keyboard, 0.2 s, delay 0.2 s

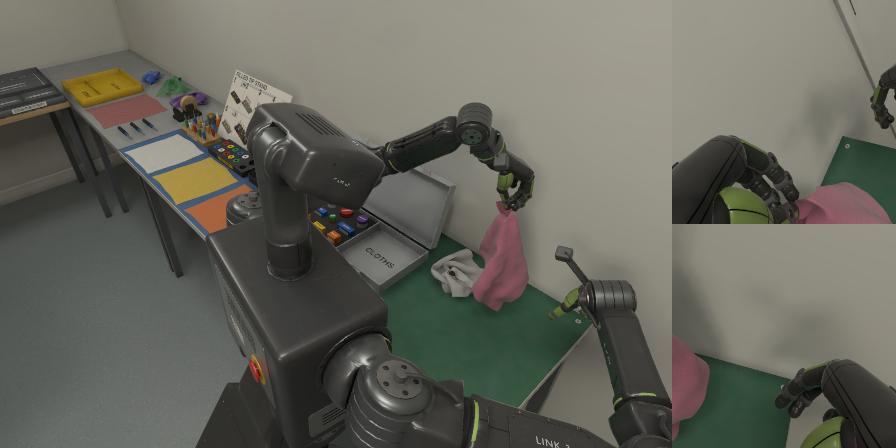R 471 741 638, -25 91 33, 83 3 56, 55, tips 15 12 124, 24 82 126, 6 82 125, -10 40 66, -21 39 60. L 365 584 800, 0 100 1, -99 0 -12, 0, tips 17 -49 122, 23 -62 124, 4 -52 124, -10 -43 56, -22 -42 51. Base. Camera 937, -1 62 79, 100 2 0

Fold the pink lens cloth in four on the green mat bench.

R> a24 r2 s16 i4 q2 j3 x1 L> a22 r11 s18
